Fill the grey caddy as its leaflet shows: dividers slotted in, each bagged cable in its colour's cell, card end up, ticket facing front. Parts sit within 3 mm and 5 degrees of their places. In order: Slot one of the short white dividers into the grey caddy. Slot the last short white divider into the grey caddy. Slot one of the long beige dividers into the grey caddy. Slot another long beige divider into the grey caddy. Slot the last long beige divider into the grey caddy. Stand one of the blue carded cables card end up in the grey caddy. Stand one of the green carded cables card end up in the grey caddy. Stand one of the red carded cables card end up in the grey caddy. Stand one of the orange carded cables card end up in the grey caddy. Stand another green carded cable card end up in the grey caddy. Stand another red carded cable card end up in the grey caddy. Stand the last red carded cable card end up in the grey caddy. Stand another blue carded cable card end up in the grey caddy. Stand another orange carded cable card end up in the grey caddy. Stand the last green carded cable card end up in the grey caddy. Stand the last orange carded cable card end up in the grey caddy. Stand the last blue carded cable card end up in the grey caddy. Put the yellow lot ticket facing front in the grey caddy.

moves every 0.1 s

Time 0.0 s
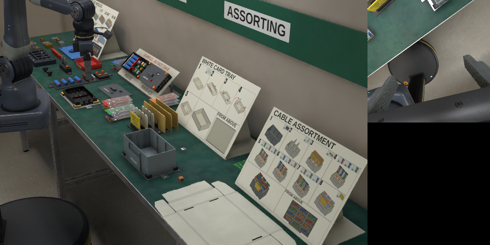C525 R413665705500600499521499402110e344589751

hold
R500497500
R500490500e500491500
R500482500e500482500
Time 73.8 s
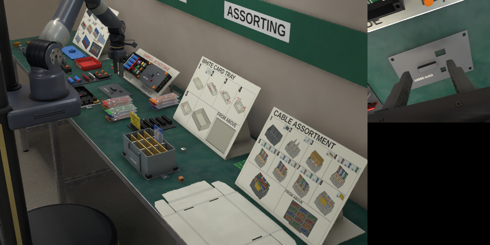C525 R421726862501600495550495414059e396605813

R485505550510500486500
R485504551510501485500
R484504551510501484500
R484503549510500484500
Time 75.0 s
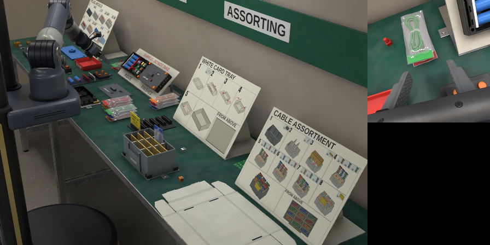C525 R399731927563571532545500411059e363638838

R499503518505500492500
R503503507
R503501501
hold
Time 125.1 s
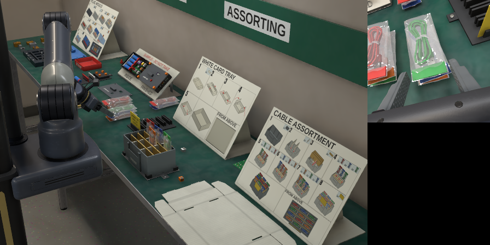C525 R420736775566567535548500412065e387623714

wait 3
R500500499500500500497
hold
hold
R500488498499500502500
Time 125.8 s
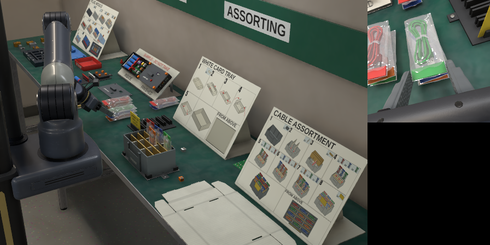C525 R420736775566567535548500412056e387623714

R501476497498500504500
R503466492495500509500
R504462485492500513500
R506462477490500515500
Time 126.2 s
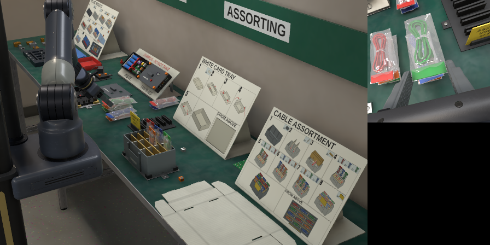C525 R421721770555579529548499412056e392609706

R507463470489501516500
R508465464489501516500
R508468460490501515500
R508471458490501515500
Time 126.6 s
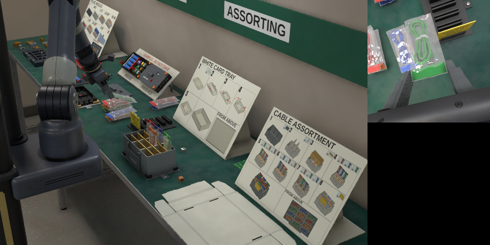C525 R424707755535592516548497412056e401592691

R508473457489501516500
R508477457490501516500
R509480456490500516500
R511482458490500516500
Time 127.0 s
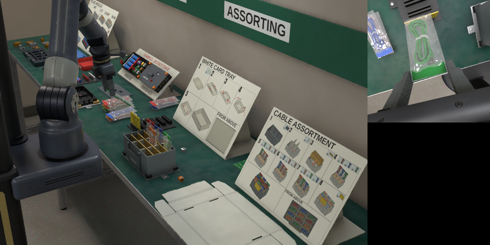C525 R428697736512599502549496413056e408582676

R512484460490500516500
R513486461490500516500
R514488463490499516500
R517489464491499517500
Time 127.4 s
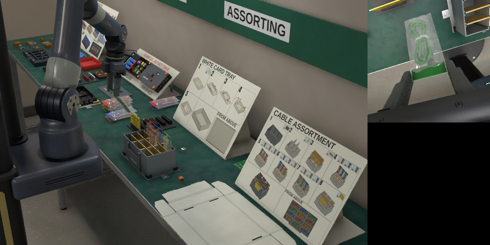C525 R434692720488599488550496414056e414579668

R519491466491499516500
R522493468491499516500
R525494470491499516500
R530495471491498516500
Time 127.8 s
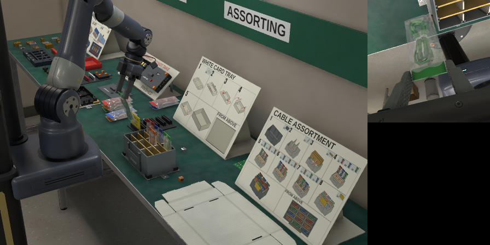C525 R444689707464590476553498415056e424581668

R533497474491498516500
R537500478491498515500
R538502483492499513500
R530505489494499510500
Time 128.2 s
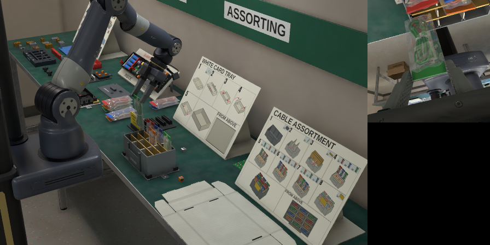C525 R460689698446577465554500416056e441590672

R519506494496499506500
R507504497
R501501498
R499499499500500500500
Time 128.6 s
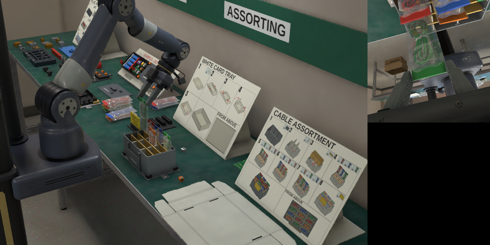C525 R463691697444574463555500417056e446595674

R499499499
R499500499
R499504499
R499509500500499499500
R499514500
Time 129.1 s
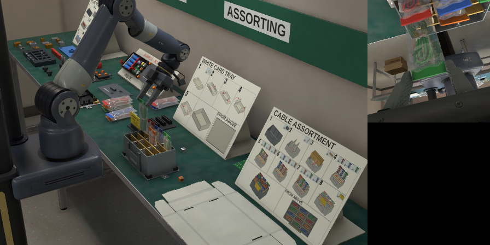C525 R463692697444574463555500417056e447596675

R499517500500500499500
R499522500
R499527500
R499527500500500499500
